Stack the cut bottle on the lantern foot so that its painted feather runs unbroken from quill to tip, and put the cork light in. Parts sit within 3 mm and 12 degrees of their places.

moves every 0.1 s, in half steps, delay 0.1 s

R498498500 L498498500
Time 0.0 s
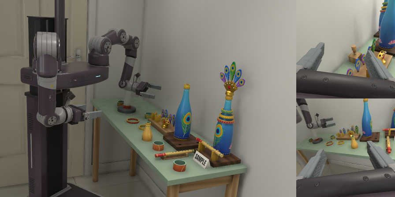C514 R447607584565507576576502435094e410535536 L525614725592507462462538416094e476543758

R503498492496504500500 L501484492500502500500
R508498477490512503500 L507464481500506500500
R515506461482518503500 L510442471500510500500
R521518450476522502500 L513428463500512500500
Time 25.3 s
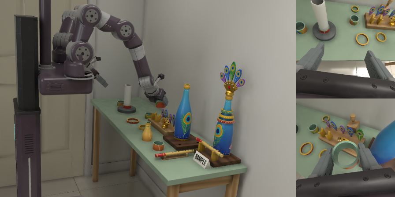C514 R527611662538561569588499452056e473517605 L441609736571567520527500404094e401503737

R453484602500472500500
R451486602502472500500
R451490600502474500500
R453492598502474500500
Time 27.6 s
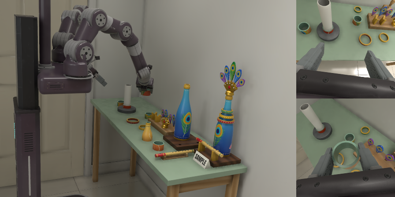C514 R506608708512561578599500485056e468519634 L438608742571567521527500404094e398503744

B500554500
B500559501
B500562501
B500563500
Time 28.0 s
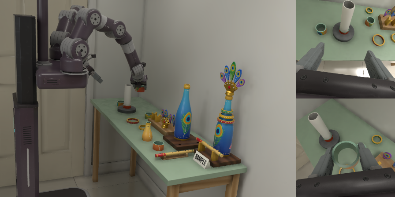C514 R495608733512562578599500485056e455519661 L427608767571567520528500404094e385503771

B500563500
B500561501
R500496496 B500557501
B500550500
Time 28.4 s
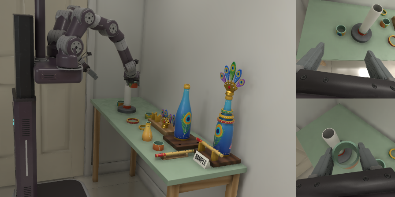C514 R485608756512562578599500485056e447519680 L417609789571567520528500404094e377502790

B500543500
R502498494502500500500 B500535500
B500526500
B500515500
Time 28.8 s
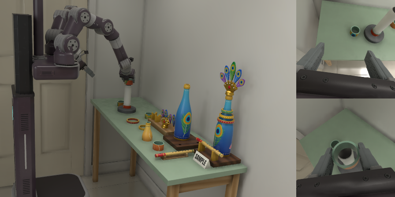C514 R477608773512562578599500485056e439519697 L409609807571567520528500404094e369502807

hold
hold
hold
hold
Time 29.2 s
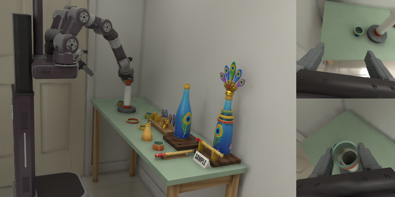C514 R476608776512561578599500485056e438519701 L407608810571567520528500404094e367502811

hold
hold
hold
hold
